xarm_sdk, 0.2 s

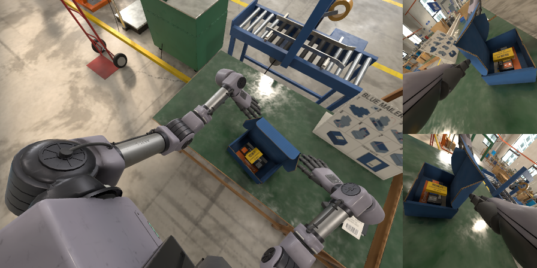R 588 -235 972, -1 0 -100, 59 81 0, 29, tips 55 104 75, 30 143 97, 5 153 102, -20 144 97, -44 122 85. L 621 207 972, 0 0 -100, -47 88 0, 28, tips 56 -104 74, 30 -140 101, 5 -153 102, -20 -144 98, -44 -122 85. Base. Camera 198 41 1696, 25 27 -93, 73 -68 0
right.set_servo_cartesian([588.3, -235.3, 971.8, -179.7, -0.2, 143.6])
right.set_gripper_position(260)
right.move_thumb(55.3, 103.9, 74.7)
right.move_index(30.3, 143.4, 96.6)
right.move_middle(5.0, 153.2, 101.9)
right.move_ring(-20.1, 144.2, 97.4)
right.move_little(-44.2, 121.7, 85.0)
left.set_servo_cartesian([621.1, 206.7, 971.8, -180.0, -0.1, -152.0])
left.set_gripper_position(246)
left.move_thumb(55.6, -104.2, 74.1)
left.move_index(29.9, -140.5, 100.6)
left.move_middle(5.0, -153.4, 101.5)
left.move_ring(-20.1, -144.4, 97.7)
left.move_little(-44.2, -121.8, 85.1)
base.move(0.0, 0.0, 0.0)

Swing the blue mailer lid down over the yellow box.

right.set_servo_cartesian([586.7, -212.0, 970.8, -179.7, -0.2, 143.7])
right.set_gripper_position(261)
right.move_thumb(55.1, 104.0, 74.7)
right.move_index(30.1, 143.6, 96.5)
right.move_middle(5.0, 153.4, 101.5)
right.move_ring(-20.2, 144.2, 97.4)
right.move_little(-44.1, 121.8, 84.9)
left.set_servo_cartesian([616.3, 183.9, 970.8, -180.0, -0.1, -152.1])
left.set_gripper_position(250)
left.move_thumb(55.3, -103.8, 74.7)
left.move_index(30.3, -142.8, 96.9)
left.move_middle(5.0, -153.7, 101.7)
left.move_ring(-20.0, -144.4, 97.8)
left.move_little(-44.1, -122.5, 84.5)
base.move(0.0, -0.2, 0.0)
